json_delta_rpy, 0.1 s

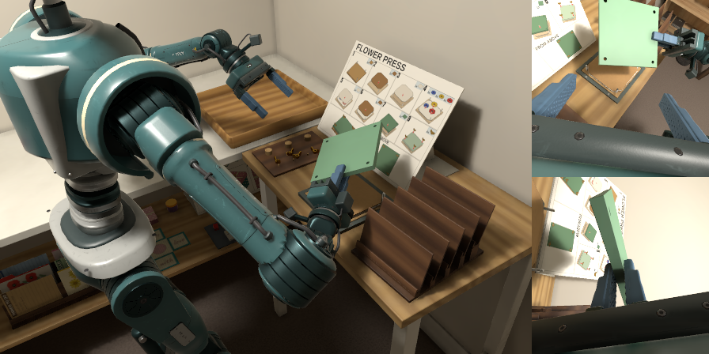R 456 -245 163, 86 47 18, -35 31 88, 12. L 461 -8 258, 25 -75 -62, -95 -32 -1, 110. Base. Camera -162 -833 793, 46 66 -60, 78 -62 -9

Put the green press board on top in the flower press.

{"right": {"position": {"x": -1.2, "y": 9.2, "z": -15.1}, "rotation": {"roll": 3.6, "pitch": 2.4, "yaw": -5.1}, "grip": 0.00}}
